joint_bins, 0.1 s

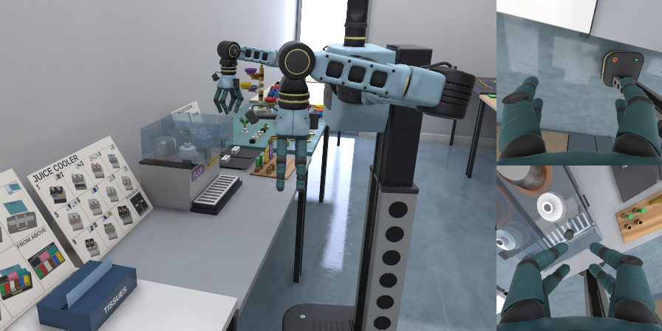R joints 77 64 -69 106 -94 100 -8, 461 -296 327, 1 0 -100, -66 -75 0, 30, tips 19 -23 131, 19 23 131, -19 23 131, -19 -23 131. L joints 86 124 -73 119 -81 101 -94, 236 528 377, 0 0 -100, 0 -100 0, 112, tips 19 66 131, 19 -66 131, -19 -66 131, -19 66 131. Torso joints 749. Base. Camera 259 1354 677, 7 -94 -33, -100 -8 2

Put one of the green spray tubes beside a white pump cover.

122 147 128 136 130 121 133 68 128 128 128 128 128 128 128 128 128 128 128 128 128 128 128 128 128 128 128 255 128 128 128 128 128 128 128 128 128 128 128 128 128 128 128 128
